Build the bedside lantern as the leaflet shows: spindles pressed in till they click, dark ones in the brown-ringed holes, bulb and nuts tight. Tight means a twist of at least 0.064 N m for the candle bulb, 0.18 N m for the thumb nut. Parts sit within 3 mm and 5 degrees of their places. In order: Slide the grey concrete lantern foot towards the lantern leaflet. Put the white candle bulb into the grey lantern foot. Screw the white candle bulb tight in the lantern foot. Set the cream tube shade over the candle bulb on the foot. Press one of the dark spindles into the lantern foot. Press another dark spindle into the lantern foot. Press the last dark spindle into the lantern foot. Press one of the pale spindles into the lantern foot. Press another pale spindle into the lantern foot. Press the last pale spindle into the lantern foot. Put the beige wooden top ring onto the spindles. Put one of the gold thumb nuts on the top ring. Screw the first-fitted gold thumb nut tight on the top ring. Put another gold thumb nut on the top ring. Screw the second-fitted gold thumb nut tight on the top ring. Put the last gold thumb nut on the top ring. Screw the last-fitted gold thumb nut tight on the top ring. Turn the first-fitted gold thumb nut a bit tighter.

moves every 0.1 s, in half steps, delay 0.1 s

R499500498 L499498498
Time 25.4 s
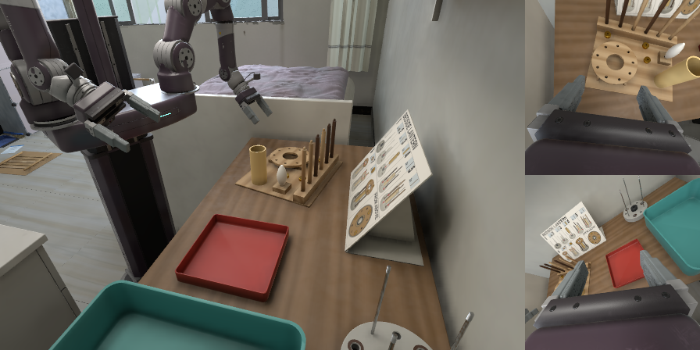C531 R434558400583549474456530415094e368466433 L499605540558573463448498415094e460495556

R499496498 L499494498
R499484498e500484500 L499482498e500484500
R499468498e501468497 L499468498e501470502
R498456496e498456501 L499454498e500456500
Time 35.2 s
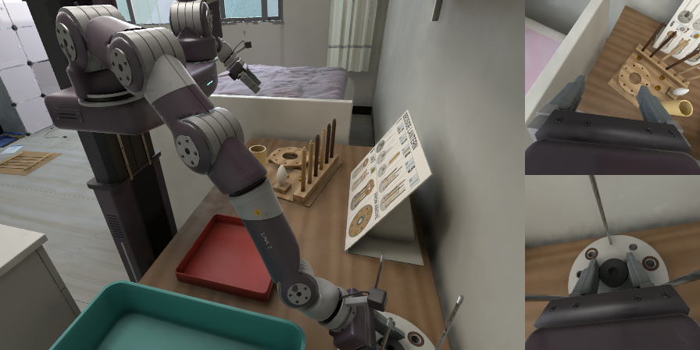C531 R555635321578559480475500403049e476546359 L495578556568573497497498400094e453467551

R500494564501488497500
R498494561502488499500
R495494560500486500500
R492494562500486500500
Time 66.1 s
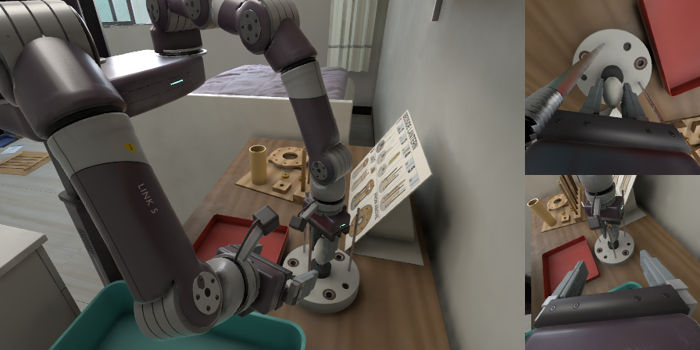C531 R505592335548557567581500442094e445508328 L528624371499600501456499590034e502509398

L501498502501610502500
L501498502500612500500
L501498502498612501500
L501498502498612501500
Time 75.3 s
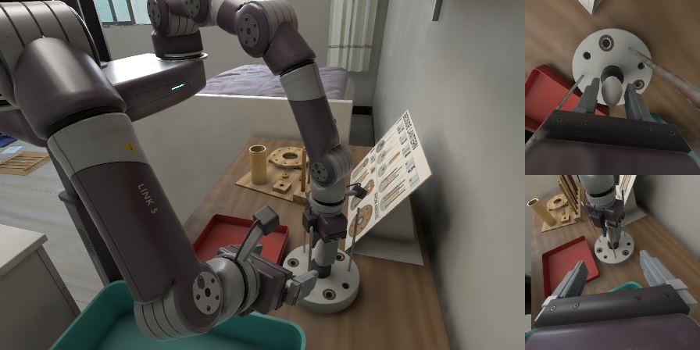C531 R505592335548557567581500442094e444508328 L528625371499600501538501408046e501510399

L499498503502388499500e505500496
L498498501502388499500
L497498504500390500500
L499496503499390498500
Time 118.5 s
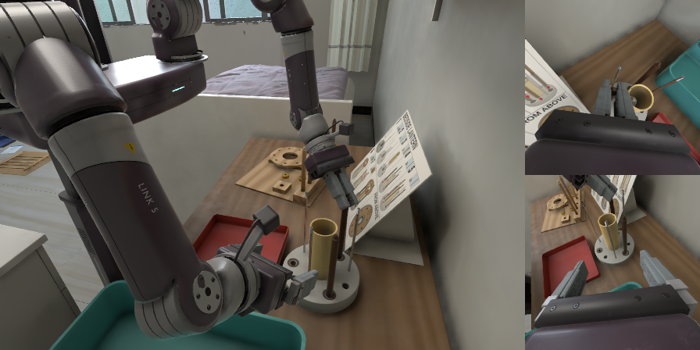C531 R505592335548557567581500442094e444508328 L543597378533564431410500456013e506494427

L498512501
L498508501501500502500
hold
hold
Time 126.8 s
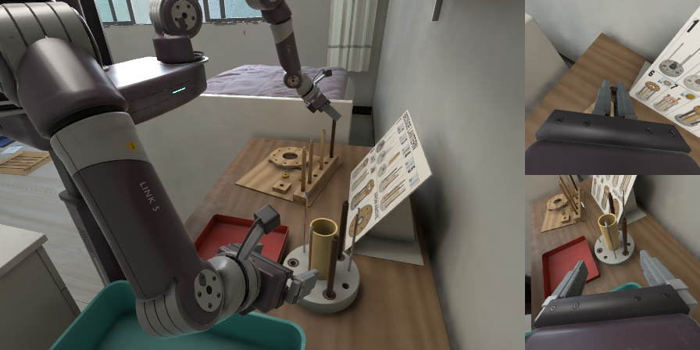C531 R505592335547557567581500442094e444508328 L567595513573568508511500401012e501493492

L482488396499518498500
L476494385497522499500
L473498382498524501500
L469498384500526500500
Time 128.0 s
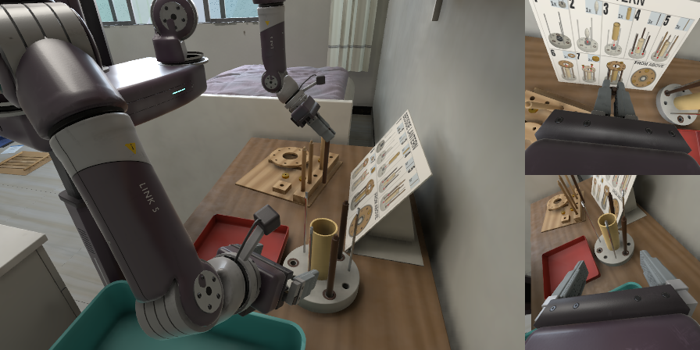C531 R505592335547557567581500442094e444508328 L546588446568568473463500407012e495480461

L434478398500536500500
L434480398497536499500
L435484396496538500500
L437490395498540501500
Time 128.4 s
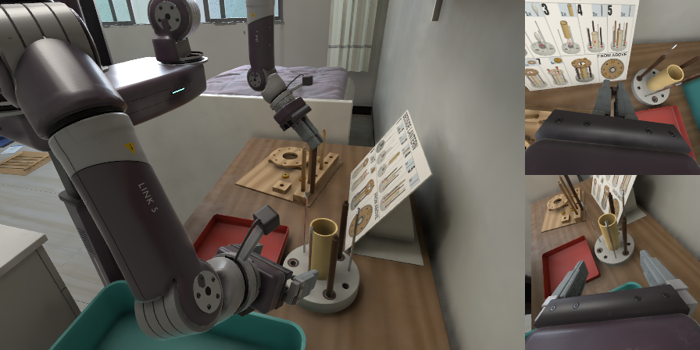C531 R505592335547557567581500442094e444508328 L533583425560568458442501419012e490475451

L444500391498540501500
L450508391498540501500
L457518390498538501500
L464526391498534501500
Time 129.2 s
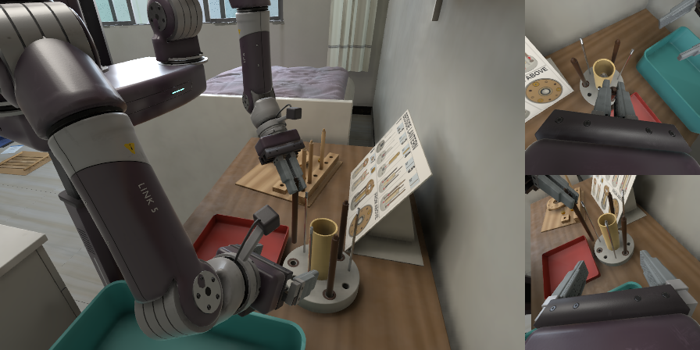C531 R505592335548557567581500442094e444508328 L515590381532568434410500456012e487483426

L494522478498504501500
L497506495498502501500
hold
hold
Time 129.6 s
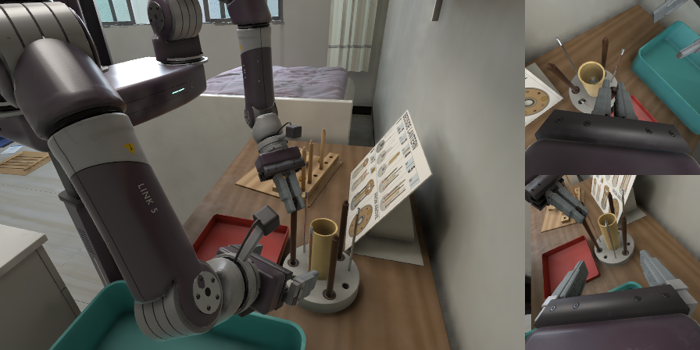C531 R505592335548557567581500442094e444508328 L514595374529568432408500460012e487489422

hold
L498500501
L498502501
L498508501
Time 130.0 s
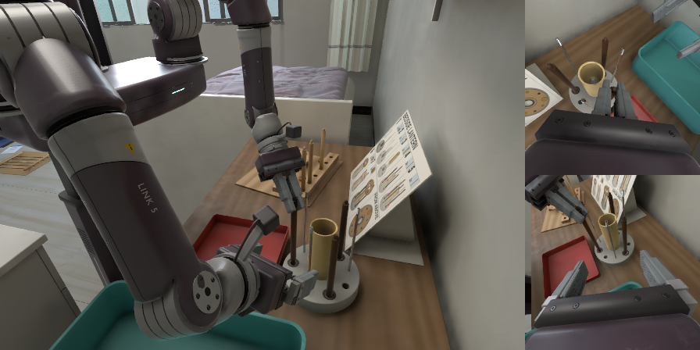C531 R505592335548557567581500442094e444508328 L514596374529568432408500460012e487489422

L499512503
L499512503502500499500
L499512503
L498514501
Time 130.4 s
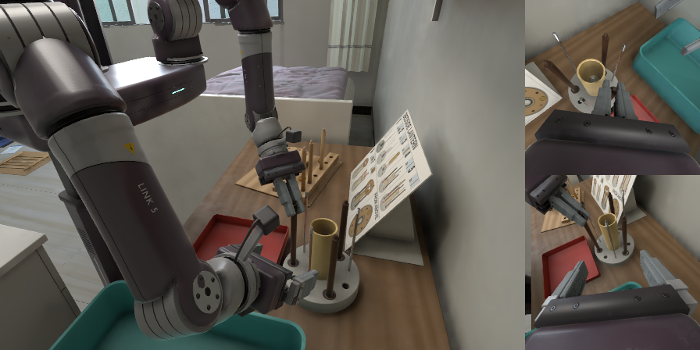C531 R505592335548557567581500442094e444508328 L514598374529568433408500461012e488491422

L498512501
hold
hold
hold
L499508503
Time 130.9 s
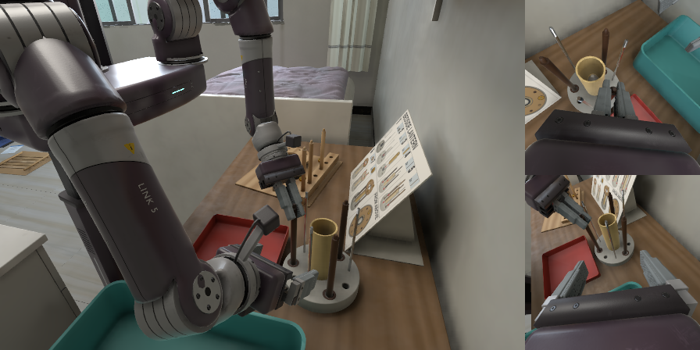C531 R505592335548557567581500442094e444508328 L514600374529568433408500460012e488493421

L499518503
L498520501
L497522504
L498522501501500502500
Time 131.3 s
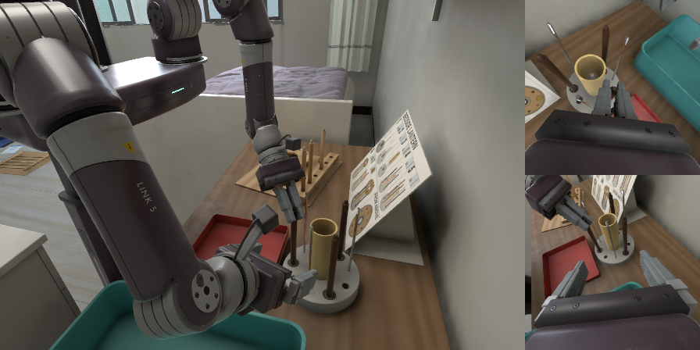C531 R505592335548557567581500442094e444508328 L514602374529567432408500460012e489495421

hold
hold
L497508504
L497498504
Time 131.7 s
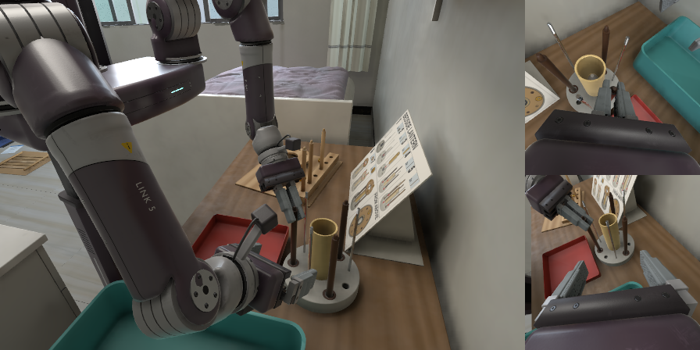C531 R505592335548557567581500442094e444508328 L514602374529566431408500460012e489496421

L498496501
hold
hold
hold
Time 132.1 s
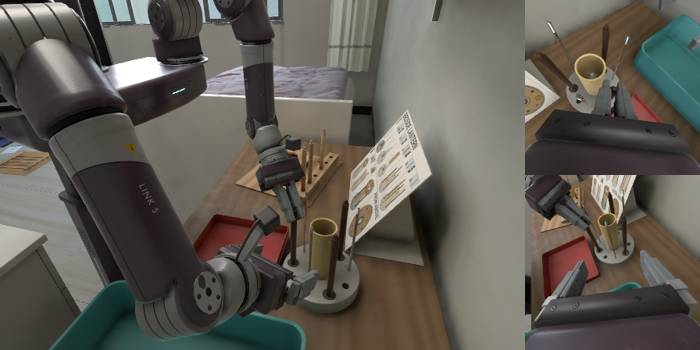C531 R505592335548557567581500442094e444508328 L514602375529567432408500461012e489495421

hold
L500498500503500501515
hold
L498500501
hold
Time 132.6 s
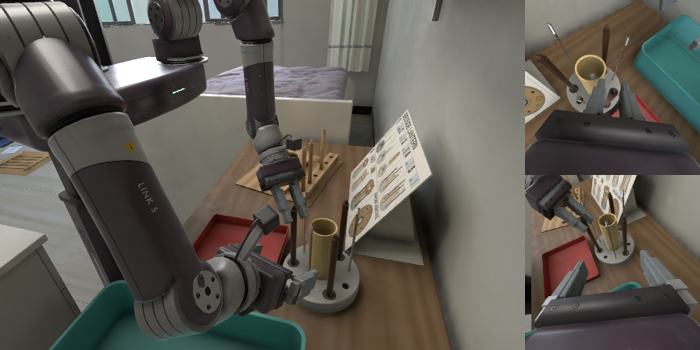C531 R505592335548557567581500442094e444508328 L514602374529568432408500461027e489495421

hold
hold
hold
L490474529500502500500
L481450558503502501505
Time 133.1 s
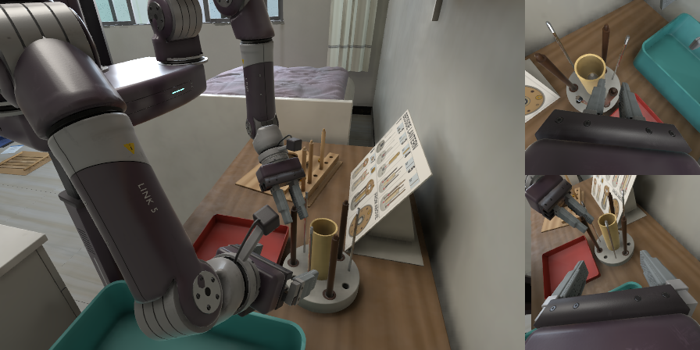C531 R505592335548557567581500442094e444508328 L514602374529568433408500461027e489495421

L478450584503500501500
L480462598503498501500
L486472606503494501500
L493476607504488503500
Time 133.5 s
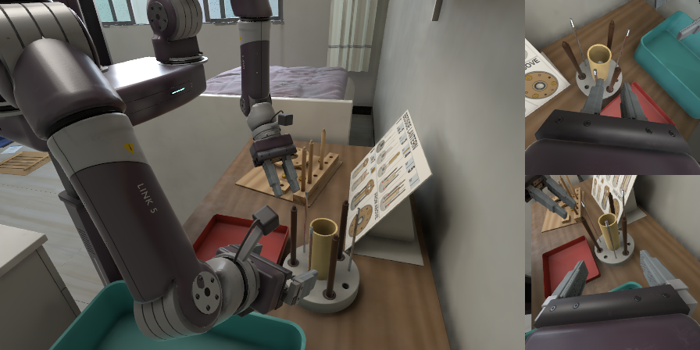C531 R505592335547557567582500442094e444508328 L510593390529570434408500460032e489484432

L509474607504482503500
L522472607504476503500
L534472605505474502500
L541476605505472502500
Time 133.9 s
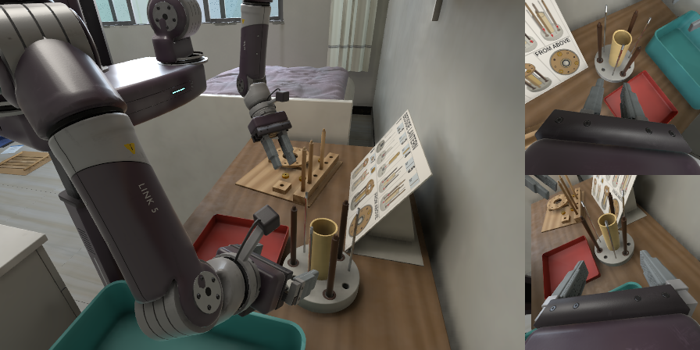C531 R505592335547557567581500442094e444508328 L512587413535571440414499449032e491477449

L537488606504470503500
L531498612504468503500
L523508613505468502500
L516518612505470502500
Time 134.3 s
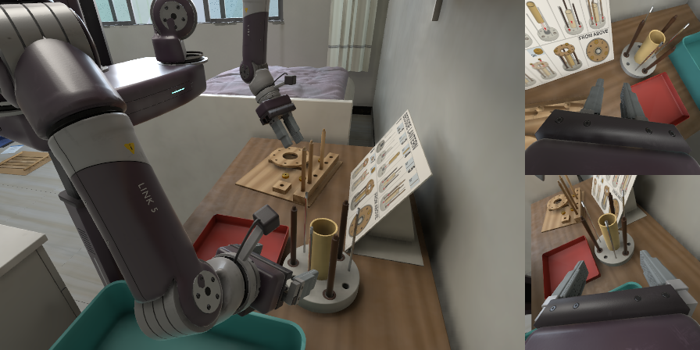C531 R505592335548557567581500442094e444508328 L520584436546573450426499432032e490473465

L514532600504474503500
L516544581504480503500
L522548547504492503500
L521544517504502503500
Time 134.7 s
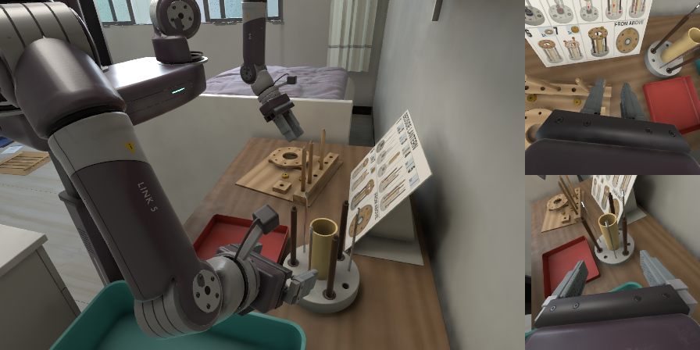C531 R505592335548557567581500442094e444508328 L523591456552575460440499420032e489479478

L512526503
hold
hold
L496498500
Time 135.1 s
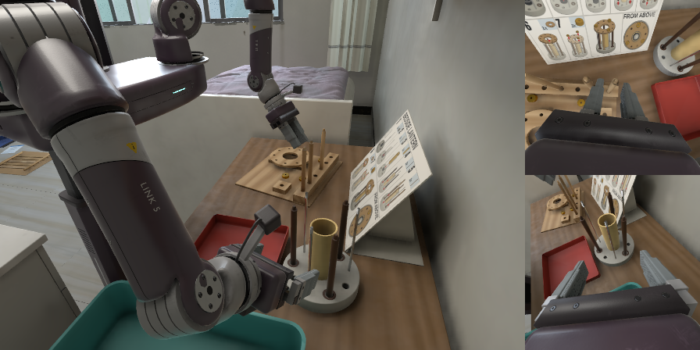C531 R506592335547557567581500442094e444508328 L527597458551576460439499421032e492484480

L499504498500500500494
L512522488
L520540477
L517540476
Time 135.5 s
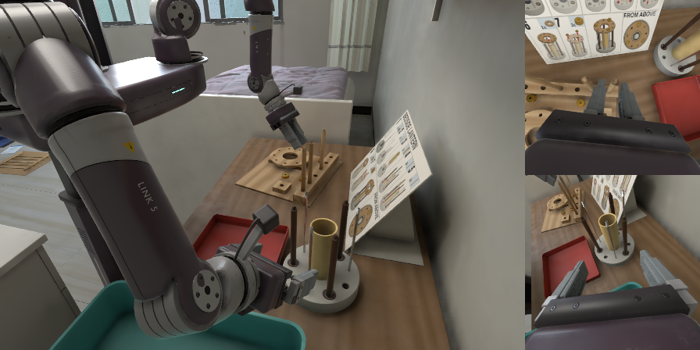C531 R505592335548557567581500442094e444508328 L528599457551576460439500421026e493486479

L510528484
L504512494
L499502498
hold
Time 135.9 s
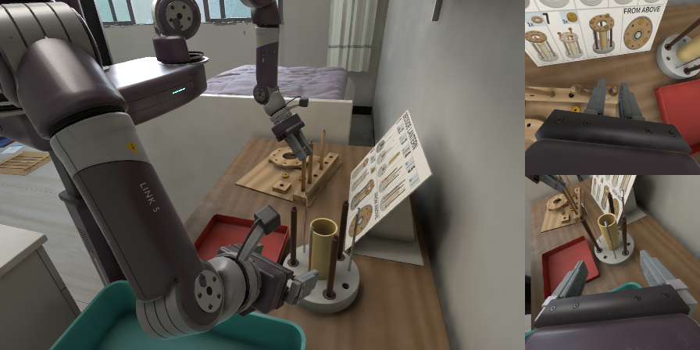C531 R505592335547557567581500442094e444508328 L531606454551576460439499421026e497493476

L498498501499500498474
hold
hold
hold
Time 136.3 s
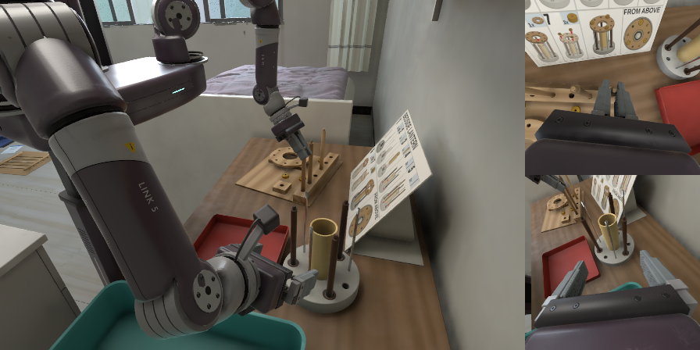C531 R505592335548557567581500442094e444508328 L531606454551576460439500421013e496493476

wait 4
L499500498
hold
hold
hold
L497482499
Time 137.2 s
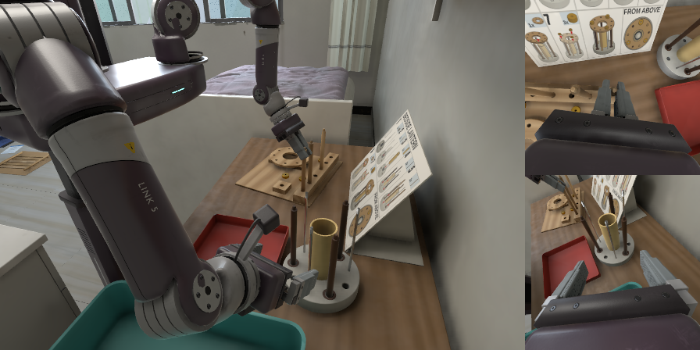C531 R505592335548557567581500442094e444508328 L531606454551576460439500421013e497493476

L497462499
L498444501
L496436497500502500500
L493442472500514500500
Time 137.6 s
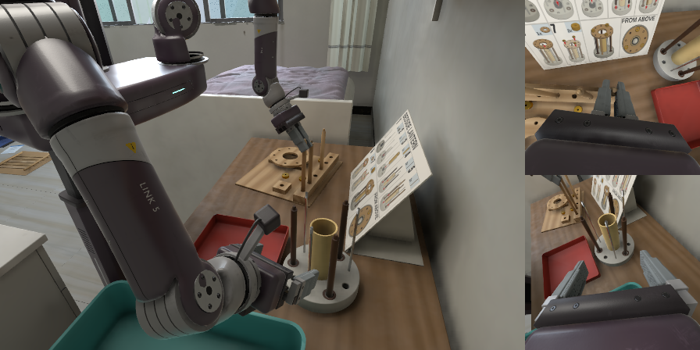C531 R505592335547557567581500442094e444508328 L531597454551576460439500421013e495486475

L489454443500528500500
L489472426498536501500
L490484418498538501500
L493492415497538499500
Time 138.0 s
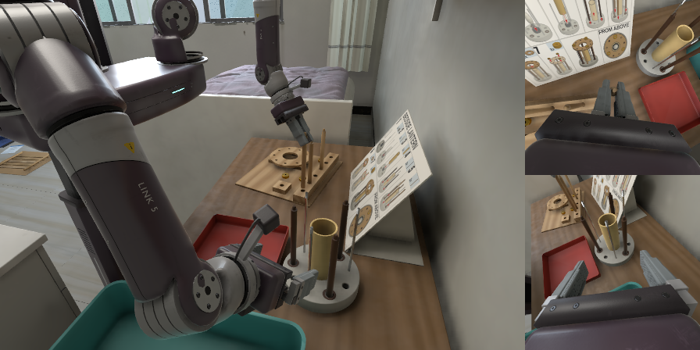C531 R505592335548557567581500442094e444508328 L529589441542577452425500434013e494477469

L496496413497540499500
L502498411497540499500
L508498405500540500500
L519500400500538500500
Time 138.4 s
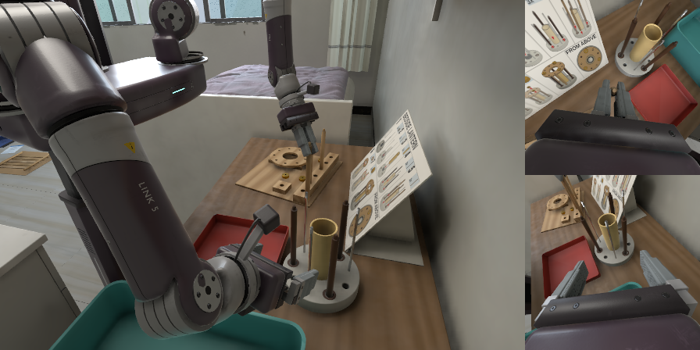C531 R505592335548557567581500442094e444508328 L529589423527576441409500458013e499477459

L529500398498536501500
L540500397497534499500
L547498403499530498500
L553498406499526498500
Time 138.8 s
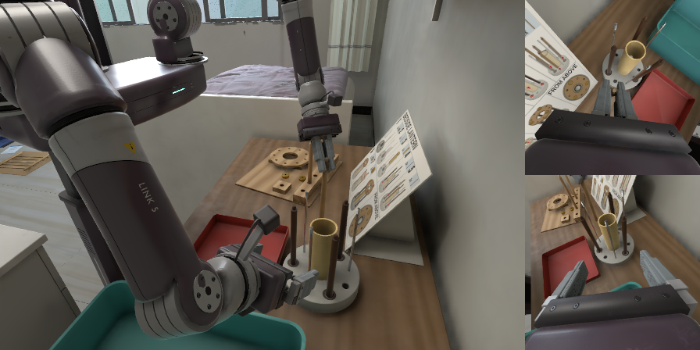C531 R505592335548557567581500442094e444508328 L537589401511576436401500483013e506480445

L558496408499522498500
L564496410499520498500
L566496411499518498500
L566498411497518499500
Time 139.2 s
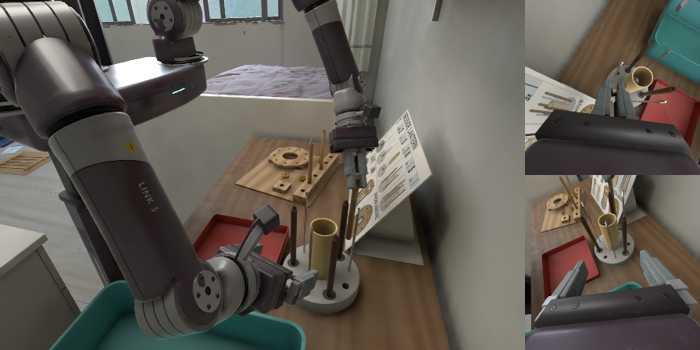C531 R505592335548557567581500442094e444508328 L549589381500577436400500500013e513486433

L566496411497516499500
L558496408499516498500
L537496410498518496500
L481500432498520496500
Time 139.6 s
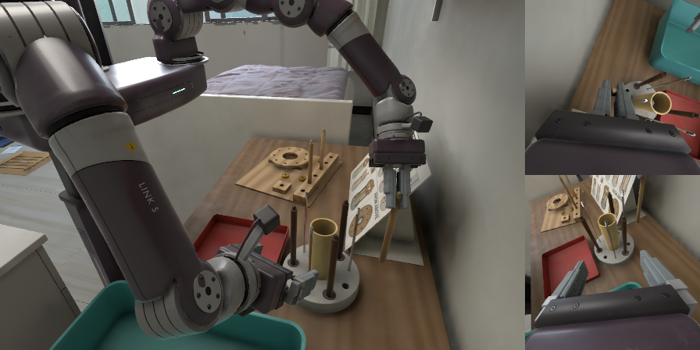C531 R505592335548557567581500442094e444508328 L563589362491577436401499514013e518501424

L426504460497522499500
L401510487498522501500
L403518506500520500500
L426526513500516500500
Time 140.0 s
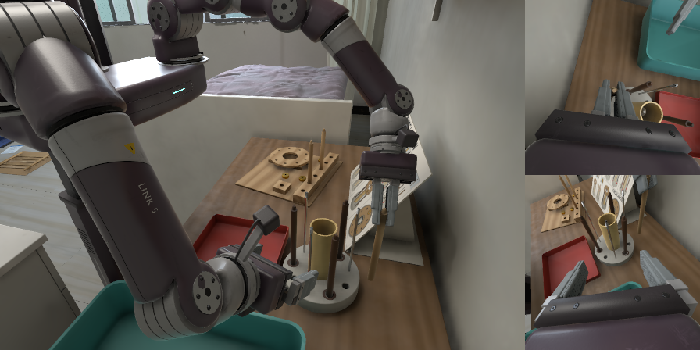C531 R505592335548557567581500442094e444508328 L548591355482576438404501528013e515502418

L451532512501512502500
L475524508
hold
hold
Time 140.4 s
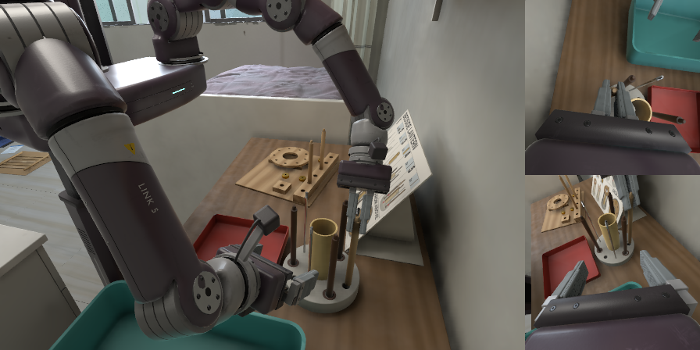C531 R505592335547557567581500442094e444508328 L540596356478576439406500535013e512502417

hold
hold
hold
L499498503
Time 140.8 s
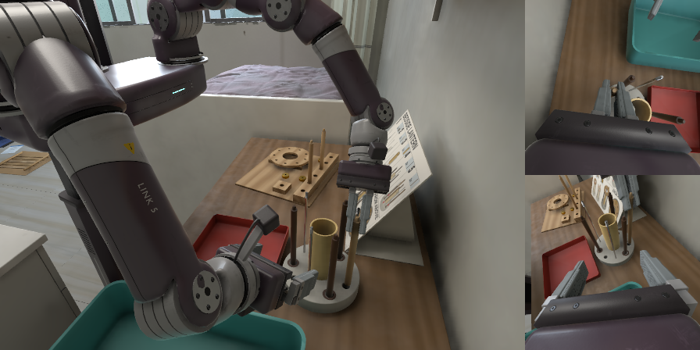C531 R505592335548557567581500442094e444508328 L540596356478576439406500535013e512502417

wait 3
L495500503
L493504503502502499500
L495508503
L496510502500500500500
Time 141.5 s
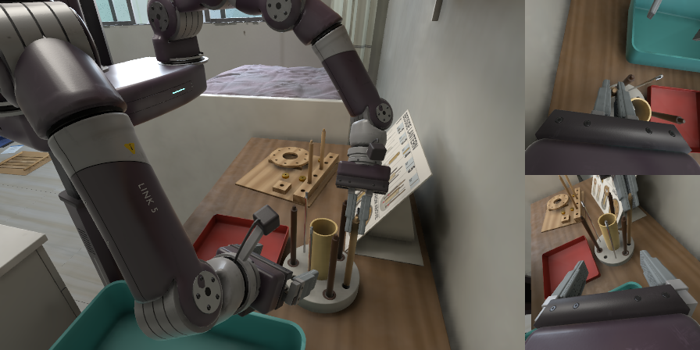C531 R505592335548557567581500442094e444508328 L539597357477577440406500535013e512502416

L497514504
L497514504
hold
hold
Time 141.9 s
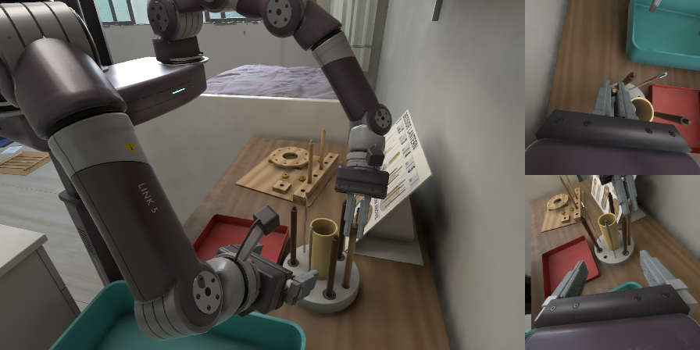C531 R505592335548557567581500442094e444508328 L539600357477576440406500535013e512504416

hold
L498508501
L498518501
L499522503
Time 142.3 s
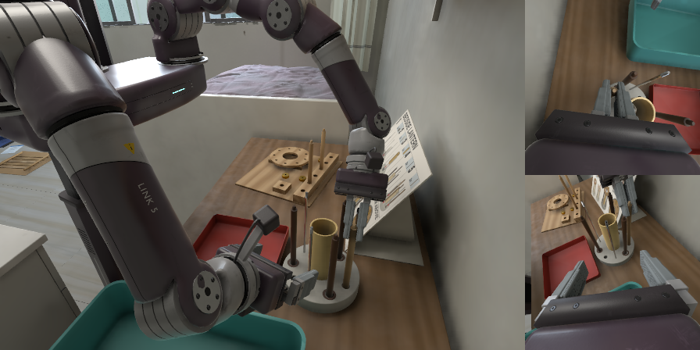C531 R505592335548557567581500442094e444508328 L539602357477577440406500535013e512505416

L499518503
L497520504
hold
hold
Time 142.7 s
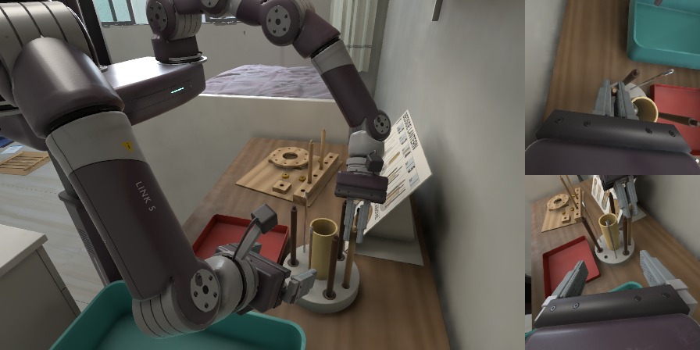C531 R505592335548557567581500442094e444508328 L539603357477576439406500535013e513508416

L496506502
L496496502
L496494502
hold
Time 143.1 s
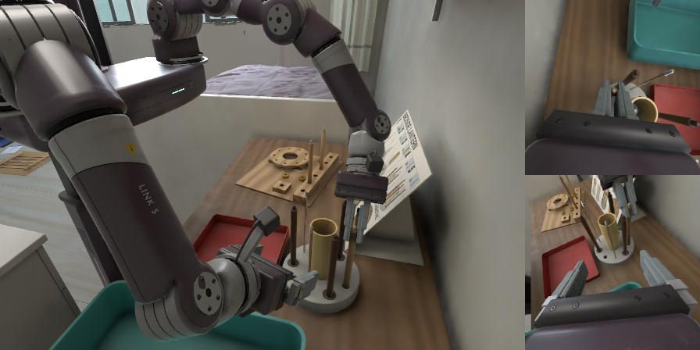C531 R505593335547557567581500442094e444508328 L539603357477576439406500535013e513508416

hold
hold
L496496502
L496496502502500499514
L496498502
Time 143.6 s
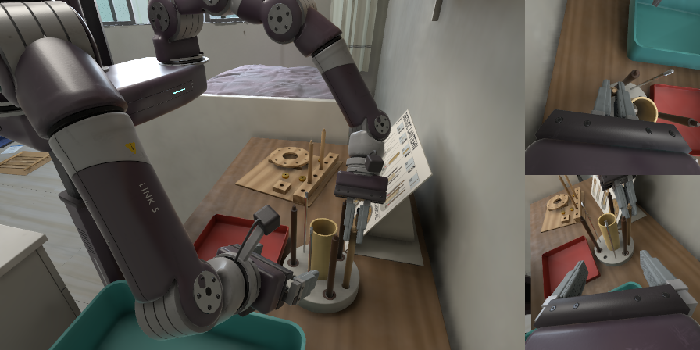C531 R505592335548557567581500442094e444508328 L539603357477576439406500535013e513507416

hold
hold
hold
hold
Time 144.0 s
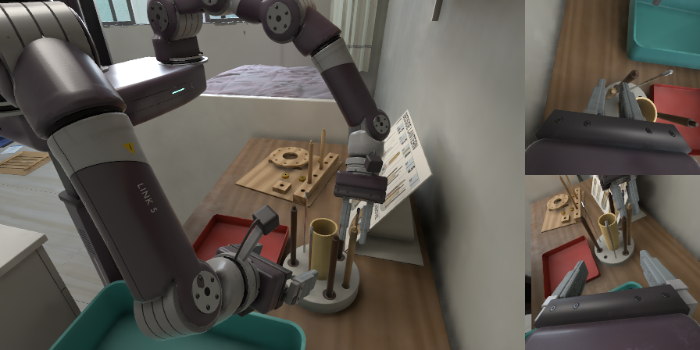C531 R505592335548557567581500442094e444508328 L539602357477577440406500535027e512507416

L508464516498492501500
L515428533498484501505
L526414550498478501500
L530420563498476501500
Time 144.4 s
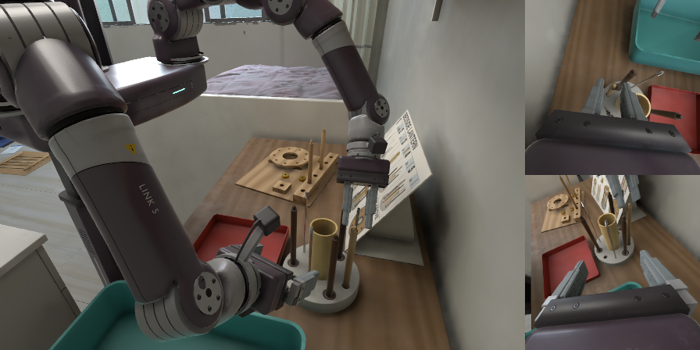C531 R505592335547557567582500442094e444508328 L542593361482576438404500528032e513499419

L533426575498474501500
L534434581498470501500
L531446589500468500500
L528456595501468502500
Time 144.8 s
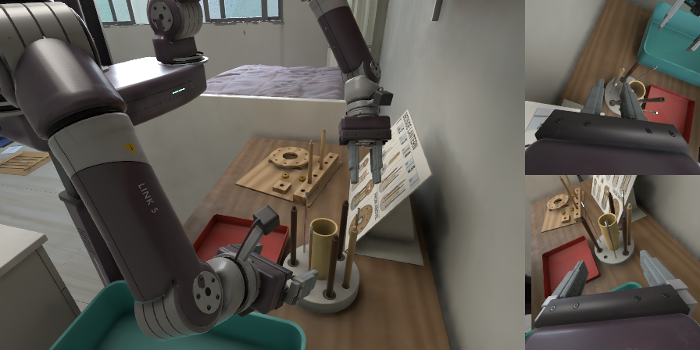C531 R505592335547557567582500442094e444508328 L549579377496575434400501507032e512482429

L519470601499468503500
L511486608498468501500
L499504609498468501500
L489518607500468500500
